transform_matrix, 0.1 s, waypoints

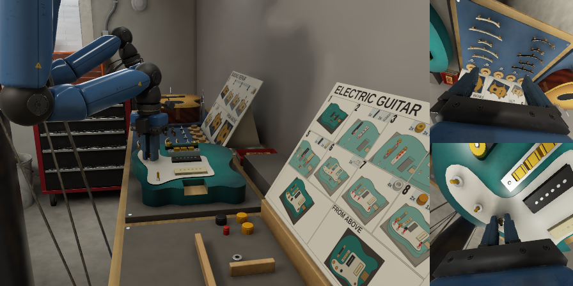R 298 -77 940, 0 0 -100, 75 -66 0, 16. L 352 286 1056, 37 0 -93, 0 100 0, 94. Base. Camera 151 -1036 1260, 32 90 -28, 94 -33 1
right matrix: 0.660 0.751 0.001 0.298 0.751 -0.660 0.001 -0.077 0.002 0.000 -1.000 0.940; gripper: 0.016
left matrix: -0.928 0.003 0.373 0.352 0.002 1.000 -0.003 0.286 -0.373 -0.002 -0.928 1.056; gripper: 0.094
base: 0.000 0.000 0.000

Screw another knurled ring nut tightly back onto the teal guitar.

right matrix: 0.643 0.766 0.001 0.298 0.766 -0.643 0.002 -0.077 0.002 0.000 -1.000 0.941; gripper: 0.008
left matrix: -0.929 0.003 0.370 0.352 0.002 1.000 -0.003 0.286 -0.370 -0.002 -0.929 1.056
base: 0.000 0.000 0.001
